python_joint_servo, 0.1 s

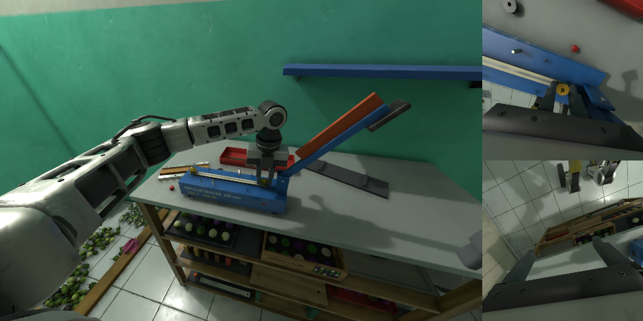R joints 129 66 -102 125 -64 100 -120, 319 -251 221, 0 0 -100, 0 100 0, 110. L joints 85 26 -80 81 84 -97 -111, 508 113 92, 0 0 -100, 26 -97 0, 23. Torso joints 386. Base. Camera 122 34 428, 77 32 -56, 38 -93 0
right.servo_j([2.244, 1.152, -1.788, 2.189, -1.121, 1.738, -2.098])
right.gripper.move(0.110)
left.servo_j([1.478, 0.450, -1.390, 1.413, 1.466, -1.697, -1.929])
left.gripper.move(0.023)
torso.move(0.386)
base.move(0.000, 0.000, 0.000)

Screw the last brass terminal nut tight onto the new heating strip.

left.servo_j([1.479, 0.450, -1.390, 1.413, 1.466, -1.697, -2.391])
left.gripper.move(0.000)
